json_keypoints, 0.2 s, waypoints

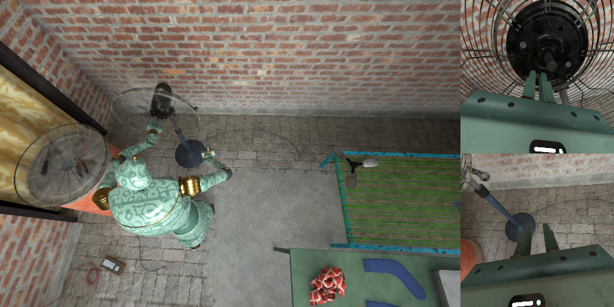R 521 -307 732, 74 3 -67, 5 -100 1, 24. L 739 59 996, 98 -18 0, -14 -81 -57, 9. Base. Camera -274 -460 2359, 40 -2 -91, -14 -99 -4
{"right": {"points": [431.7, -310.3, 811.8, 520.0, -285.2, 731.5, 522.1, -329.0, 732.1]}, "left": {"points": [620.6, 80.3, 995.2, 736.7, 47.4, 987.3, 740.8, 70.7, 1003.9]}, "base": [0.0, 0.0, 0.000]}

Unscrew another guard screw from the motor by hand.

{"right": {"points": [431.4, -310.4, 811.9, 519.7, -285.3, 731.6, 521.8, -329.1, 732.2]}, "left": {"points": [619.8, 80.2, 994.8, 736.2, 49.6, 994.6, 739.6, 69.1, 997.2]}, "base": [-0.1, -0.2, 0.000]}
